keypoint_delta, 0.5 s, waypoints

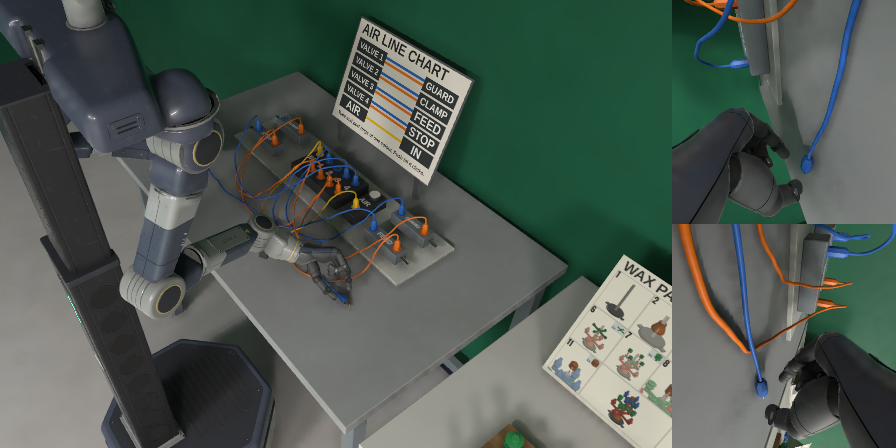R 26 1096 904, 51 57 -64, 78 0 62, 16, tips 15 25 125, 15 68 125, 6 43 74, -10 40 66, -22 39 60. L -399 1095 1453, -44 57 69, -84 0 -54, 15, tips 15 -26 124, 16 -68 125, 6 -43 74, -10 -41 66, -22 -39 60. Base. Camera 1980, 1 70 72, 100 -1 0

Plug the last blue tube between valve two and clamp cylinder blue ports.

R499525500498501500505501506t500500500i500500500m500500500r500500500l500500500 L494525497506500506516500507t500499500i500501501m500500500r500500499l500500500 B500500500
